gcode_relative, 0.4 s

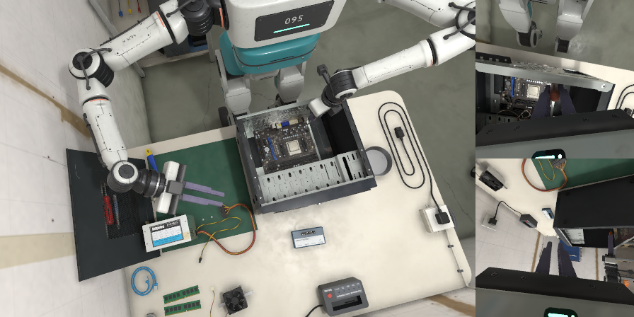R 531 -305 1019, 36 77 -53, -91 42 0, 16. L 310 99 856, -6 0 -100, -30 95 1, 20. Base. Camera 609 -260 1802, -22 5 -97, 25 97 -1

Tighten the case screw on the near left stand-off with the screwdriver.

T2 G91 G1 X0.5 Y0.8 Z0.0 A2.7 B-0.9 C50.1 S0.0
